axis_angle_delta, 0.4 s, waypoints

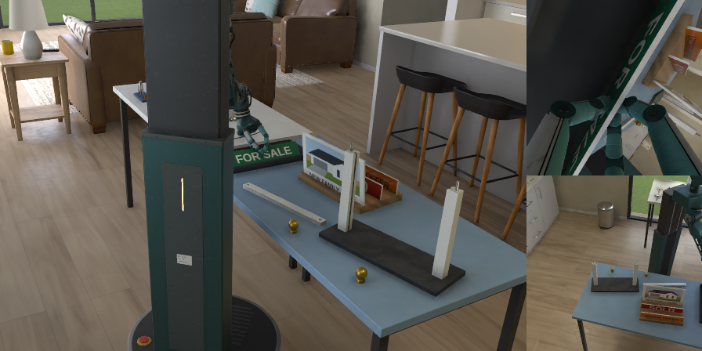R 493 -70 48, -44 -65 -63, -47 -43 77, 0, tips 0 -13 151, 5 3 152, -5 3 152. Base. Camera -1541 -537 890, 89 20 -41, 24 -97 3

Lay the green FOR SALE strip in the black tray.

position: 0.0 0.0 -0.4; rotation: 0.53 -0.68 0.50 0.3; gripper: 4.2; thumb: 0.0 3.0 -2.1; index: -3.5 -2.0 -3.6; middle: 3.7 -2.1 -3.9
base: 0.0 0.0 0.0
